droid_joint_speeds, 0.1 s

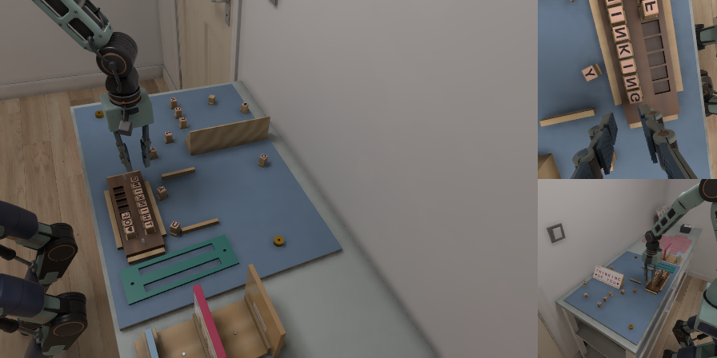R joints -16 22 -27 123 16 39 65, 416 -53 100, 0 0 -100, -100 -4 0, 30. Torso joints 336. Base. Camera 351 -778 781, 37 59 -72, 90 -42 11

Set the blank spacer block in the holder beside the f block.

[-0.34, 0.23, 0.13, -0.50, -0.18, 0.20, 0.22, 0.76, 0.000, 0.000, 0.000, 0.00]
